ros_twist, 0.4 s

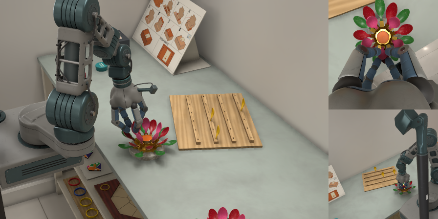R 350 -24 95, 14 -9 -99, -99 -10 -13, 22, tips 0 -21 158, 20 0 158, 0 20 157, -20 0 157. Base. Camera -285 -1374 1085, 42 74 -53, 88 -48 1

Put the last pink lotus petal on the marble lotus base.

twist: {linear: {x: -0.047, y: 0.012, z: 0.131}, angular: {x: 0.01, y: 0.04, z: 0.00}}
gripper: {position: 0.047}
thumb: {thumb_x: 0.000, thumb_y: -0.044, thumb_z: -0.002}
index: {index_x: 0.044, index_y: 0.000, index_z: 0.001}
middle: {middle_x: 0.000, middle_y: 0.046, middle_z: 0.000}
ring: {ring_x: -0.046, ring_y: 0.000, ring_z: 0.000}
cmd_vel: {linear: {x: 0.000, y: 0.000}, angular: {z: 0.000}}
